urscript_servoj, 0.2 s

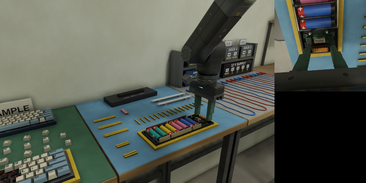R joints 4 30 109 0 41 -94, 426 -89 28, 0 0 -100, 100 0 0, 43. Torso joints 429. Base. Camera 17 410 337, 82 -46 -34, -50 -87 -2
servoj([0.0652, 0.5229, 1.9042, -0.0013, 0.7131, -1.6337])
rq_move(155)
set_torso([0.429])
set_base([0.000, 0.000, 0.0000])

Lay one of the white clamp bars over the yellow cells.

servoj([0.0729, 0.4997, 1.8714, -0.0009, 0.7709, -1.6417])
rq_move(194)
set_base([0.000, 0.000, -0.0004])
